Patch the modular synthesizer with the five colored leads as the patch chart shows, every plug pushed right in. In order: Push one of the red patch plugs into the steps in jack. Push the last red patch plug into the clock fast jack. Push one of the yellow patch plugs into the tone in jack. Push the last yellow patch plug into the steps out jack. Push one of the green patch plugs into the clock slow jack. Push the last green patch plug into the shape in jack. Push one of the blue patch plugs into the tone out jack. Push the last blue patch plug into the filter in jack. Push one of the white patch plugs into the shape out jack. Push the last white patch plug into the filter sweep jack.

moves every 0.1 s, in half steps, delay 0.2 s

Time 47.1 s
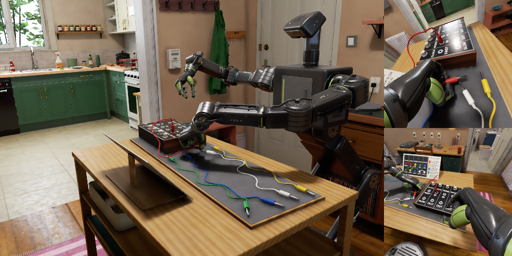C515 R493558622529582450413500450013t515527625i515566625m506544574r490540566l478539559e554547703 L500599547514596524575505434001t518464606i519440608m507455563r490458556l478458551e581556495

L505448508478508528500
L503448508478508528500
L503448508478508528500
L501448510478506528500e508452493
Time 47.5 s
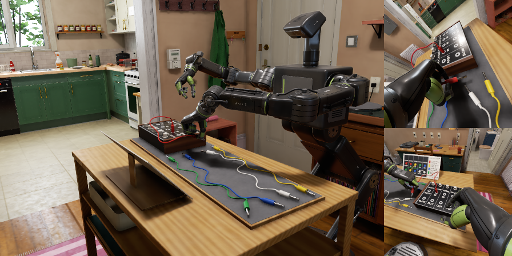C515 R493558622529582450413500451013t515527625i515566625m506544574r490540566l478539559e554547703 L499588548494600507569509429001t518464606i518440608m507455563r490457556l478458551e583548490

L499448512478508528500
L497450514476508528500
L493454517476508528500
L490458521478508528500
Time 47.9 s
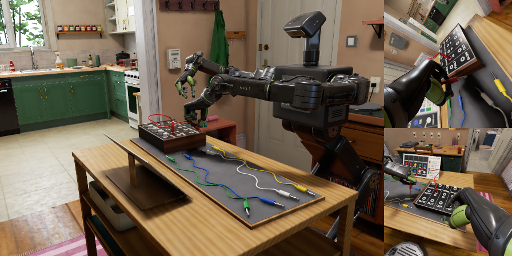C515 R493558622529582450413500450013t515527625i515566625m506544574r490540566l478539559e554547703 L498578550473596492563511423001t518464606i518440608m507455563r490457556l478458551e585538488

L486462525478508528500
L480470530478508528500
L477482534476508528500
L473492536476508530500e479488536
